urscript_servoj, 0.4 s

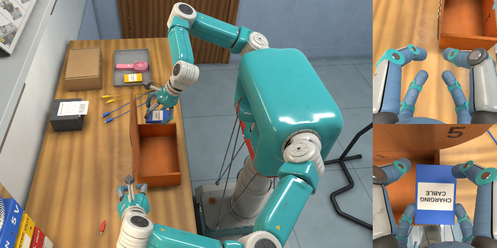R joints 108 39 -80 110 -102 86 53, 469 -48 148, 50 -2 -86, -64 -68 -36, 80, tips 0 -46 124, 36 0 122, 0 47 123, -46 0 123. L joints 66 67 -41 71 -49 83 -111, 549 295 176, 7 -80 -59, -67 -48 57, 31, tips 0 22 123, 23 0 123, 0 -22 123, -23 0 123. Torso joints 377. Base. Camera 474 725 958, -11 -65 -75, -99 12 3
servoj([1.8857, 0.6772, -1.3981, 1.9153, -1.7813, 1.4931, 0.9193]) # right
rq_move(94) # right
set_thumb([0.000, -0.046, 0.124]) # right
set_index([0.036, 0.000, 0.122]) # right
set_middle([0.000, 0.047, 0.123]) # right
set_ring([-0.046, 0.000, 0.123]) # right
servoj([1.1460, 1.1689, -0.7235, 1.2473, -0.8590, 1.4418, -1.9368]) # left
rq_move(192) # left
set_thumb([0.000, 0.022, 0.123]) # left
set_index([0.023, 0.000, 0.123]) # left
set_middle([0.000, -0.022, 0.123]) # left
set_ring([-0.023, 0.000, 0.123]) # left
set_torso([0.377])
set_base([0.000, 0.000, 0.0000])

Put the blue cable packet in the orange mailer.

servoj([1.9502, 0.3561, -1.4193, 1.5637, -1.7695, 1.4752, 0.8893]) # right
rq_move(123) # right
set_index([0.035, 0.000, 0.122]) # right
set_middle([0.000, 0.037, 0.122]) # right
set_ring([-0.036, 0.000, 0.122]) # right
rq_move(191) # left
set_thumb([0.000, 0.023, 0.123]) # left
set_index([0.022, 0.000, 0.123]) # left
set_middle([0.000, -0.023, 0.123]) # left
set_base([0.000, 0.000, -0.0001])
